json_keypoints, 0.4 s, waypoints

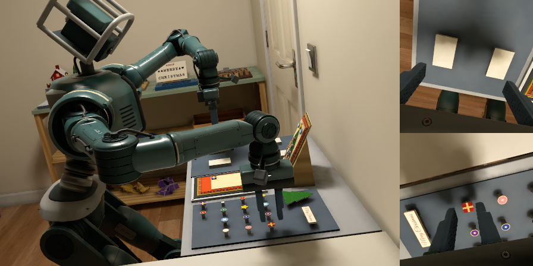R 474 -403 42, 0 1 -100, -100 1 0, 28. L 375 116 122, -1 0 -100, 0 -100 0, 110. Base. Camera 388 -1293 535, -5 95 -30, 99 0 -15
{"right": {"points": [474.0, -404.5, 162.2, 498.3, -403.1, 42.4, 450.7, -402.6, 42.2]}, "left": {"points": [376.2, 115.8, 242.3, 375.3, 50.9, 122.3, 375.5, 180.4, 122.2]}, "base": [0.0, 0.0, 0.000]}

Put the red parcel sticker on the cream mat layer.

{"right": {"points": [472.1, -403.1, 145.1, 496.2, -401.7, 25.2, 448.7, -401.3, 25.1]}, "left": {"points": [376.1, 115.0, 242.2, 375.4, 50.8, 122.0, 375.5, 180.3, 122.5]}, "base": [-0.1, 0.2, 0.000]}
